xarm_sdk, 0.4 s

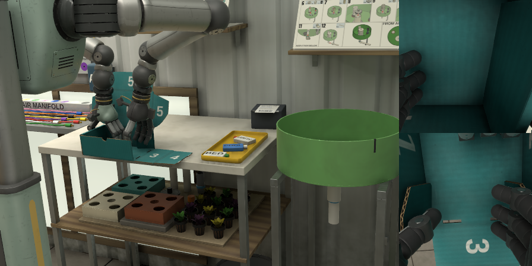R 424 -64 872, -1 25 -97, 100 -1 -1, 54, tips 0 -36 145, 23 36 147, 0 36 147, -23 36 147. L 455 85 845, 0 9 -100, 0 100 9, 86, tips 0 53 145, 23 -54 146, 0 -51 146, -23 -56 146. Base. Camera -975 -1035 1371, 85 44 -28, 44 -89 -6
right.set_servo_cartesian([423.9, -64.5, 872.3, -179.5, -14.7, 89.3])
right.set_gripper_position(362)
right.move_thumb(0.0, -35.7, 145.0)
right.move_index(23.0, 35.8, 146.6)
right.move_middle(0.0, 35.6, 146.8)
right.move_ring(-23.0, 35.8, 147.0)
left.set_servo_cartesian([454.8, 85.5, 844.6, 175.0, -0.1, 179.8])
left.set_gripper_position(580)
left.move_thumb(0.0, 53.2, 144.9)
left.move_index(23.0, -53.6, 146.3)
left.move_middle(0.0, -50.6, 146.4)
left.move_ring(-23.0, -55.9, 146.0)
base.move(0.0, 0.0, 0.0)

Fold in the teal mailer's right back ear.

right.set_servo_cartesian([425.2, -65.0, 879.5, -179.5, -14.7, 89.4])
right.set_gripper_position(433)
right.move_thumb(0.0, -44.2, 144.9)
right.move_index(23.0, 41.8, 146.6)
right.move_middle(0.0, 40.1, 146.8)
right.move_ring(-23.0, 39.8, 147.0)
left.set_servo_cartesian([454.5, 90.5, 834.5, 172.3, -0.1, 180.0])
left.set_gripper_position(587)
left.move_thumb(0.0, 53.6, 144.8)
left.move_index(23.0, -43.4, 147.2)
left.move_middle(0.0, -51.4, 147.4)
left.move_ring(-23.0, -55.9, 147.0)
base.move(-0.1, 0.0, 0.0)
